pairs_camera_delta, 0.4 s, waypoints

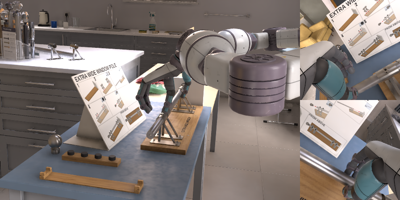R 129 -28 1764, -3 97 26, -97 -9 22, 26, tips 21 34 153, 34 80 155, 9 80 154. L 23 26 1308, -3 97 25, 97 9 -22, 36, tips 21 -30 153, 33 -86 154, 9 -86 155. Base. Camera 533, 3 -97 -26

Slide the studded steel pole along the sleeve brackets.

R: position x=-4 y=+3 z=-13 grip=+9 thumb thumb_x=+0 thumb_y=-4 thumb_z=+0 index index_x=+0 index_y=+4 index_z=+0 middle middle_x=+0 middle_y=+4 middle_z=+0 | L: position x=+0 y=+0 z=+0 grip=+1 thumb thumb_x=+0 thumb_y=+0 thumb_z=-1 index index_x=+0 index_y=+0 index_z=+0 middle middle_x=+0 middle_y=-1 middle_z=+0 | base forward=+0 left=+0 turn_left=+0.0
